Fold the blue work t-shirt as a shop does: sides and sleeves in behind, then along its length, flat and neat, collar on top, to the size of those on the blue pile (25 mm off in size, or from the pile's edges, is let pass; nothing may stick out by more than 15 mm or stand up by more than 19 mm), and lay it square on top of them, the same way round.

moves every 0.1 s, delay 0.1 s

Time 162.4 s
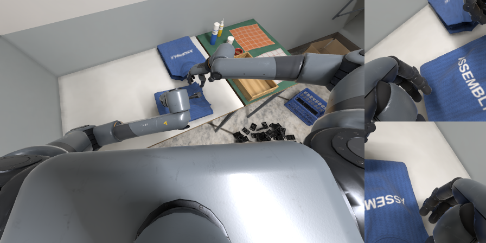C568 R516639361506600497414506551046t517516624i526578624m506578625r485579621e598556302 L484639324504600493552492415046t517485624i526422625m506422625r485422621e411605272 E497569

B500500419
B500500416
B500500415
R501499499 B500500415
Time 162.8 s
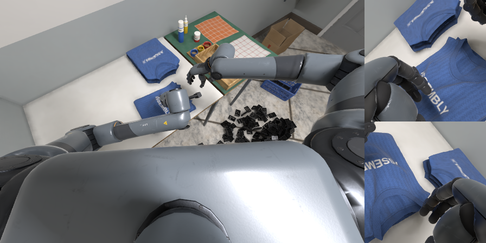C568 R516639361506600497414506551046t517516624i526578624m506578625r485579621e598556302 L484639324504600493552492415046t517485624i526422625m506422625r485422621e411605272 E497569

B500500416
B500500415
B500500418
B500500420
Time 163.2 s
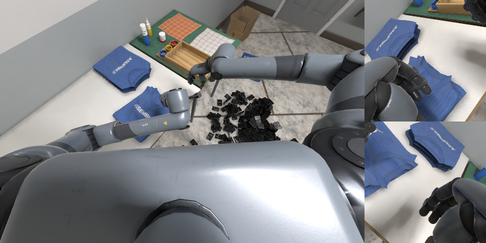C568 R516639361505600497414506551046t517516624i526578624m506578625r485579621e598556302 L484639324504600493552492415046t517485624i526422625m506422625r485422621e411605272 E497569

B500500424
R499500500 B500500428
B500500433
B500500439
